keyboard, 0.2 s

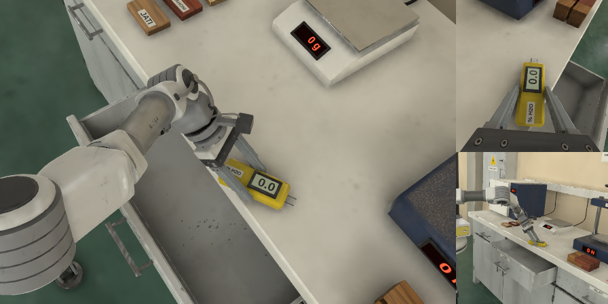R 86 751 335, 58 77 -27, -43 0 -90, 52. Camera 1632, 5 88 46, 100 -5 0

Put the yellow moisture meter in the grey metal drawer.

> x10
